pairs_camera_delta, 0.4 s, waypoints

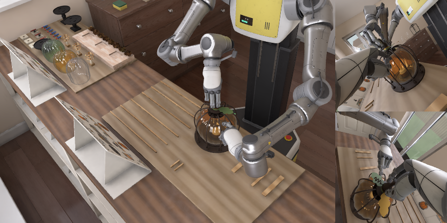R 194 -39 1330, 11 71 69, -16 70 -69, 19, tips 15 30 134, 25 66 135, 6 64 134, -11 44 65. L 239 115 1319, -14 22 97, 37 92 -16, 0, tips 27 -85 102, 30 -117 132, 5 -44 70, -11 -41 63. Base. Camera 1903, -10 -72 -69

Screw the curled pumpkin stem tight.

R: position x=-1 y=+5 z=-1 rotation rx=+2.7 ry=+20.4 rz=+20.5 grip=-15 thumb thumb_x=+3 thumb_y=+32 thumb_z=-12 index index_x=-3 index_y=-14 index_z=-5 middle middle_x=+0 middle_y=-10 middle_z=-5 ring ring_x=+0 ring_y=+1 ring_z=-4 | L: position x=+0 y=+3 z=+4 rotation rx=-1.0 ry=+0.3 rz=-0.2 thumb thumb_x=+0 thumb_y=+0 thumb_z=+1 index index_x=+0 index_y=+7 index_z=+2 middle middle_x=+0 middle_y=+0 middle_z=-1 ring ring_x=+0 ring_y=+0 ring_z=+0 | base forward=+0 left=+0 turn_left=+0.0
